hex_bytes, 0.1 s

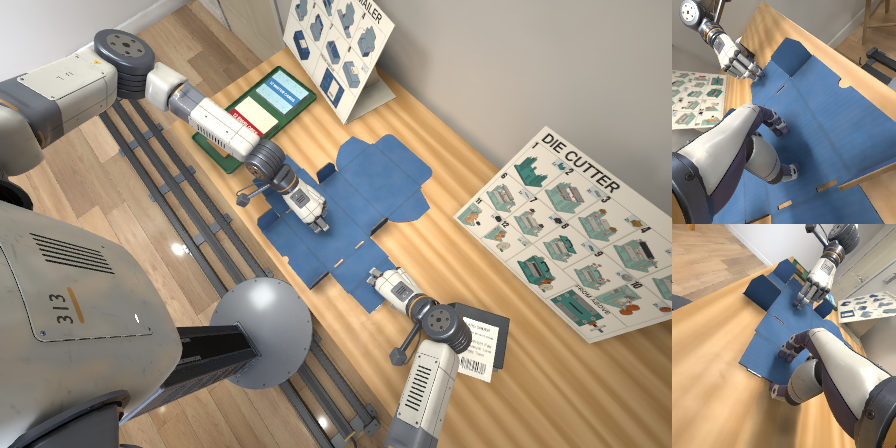R 67 778 74, -9 99 11, -66 -14 74, 42, tips 15 18 125, 24 75 125, 6 75 125, -10 40 66, -21 39 60. L -117 780 271, 12 99 9, -66 1 75, 51, tips 14 -12 124, 23 -76 124, 6 -81 125, -10 -40 66, -21 -39 59. Base. Camera 798, -6 95 31, 100 7 0

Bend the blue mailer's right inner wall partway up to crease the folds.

80581580D8008008009038008008008008008008008008008008008008008008008008008008008008007518008008008027F0801800800800800800800800800800800800800
